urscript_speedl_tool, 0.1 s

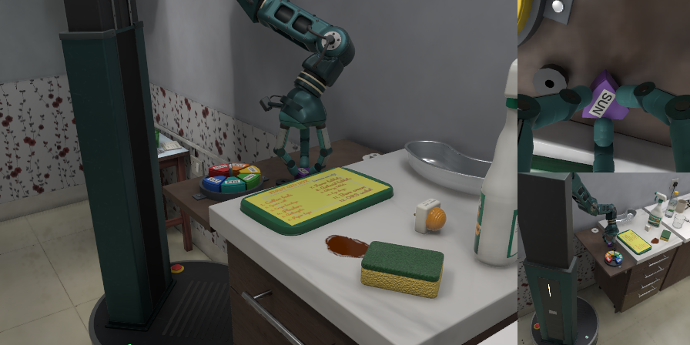R 77 394 1009, 0 100 0, 92 0 38, 26, tips 0 -21 152, 19 11 152, -19 11 152. Base. Camera 391, -1 37 93, 100 4 0

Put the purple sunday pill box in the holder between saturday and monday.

speedl(in_tool([0.003, -0.002, -0.015, 0.00, 0.00, 0.00]), a=5)
rq_move(236)
set_thumb([0.000, 0.000, 0.000])
set_index([0.000, 0.000, 0.000])
set_middle([0.000, 0.000, 0.000])
set_base([0.000, 0.000, 0.00])
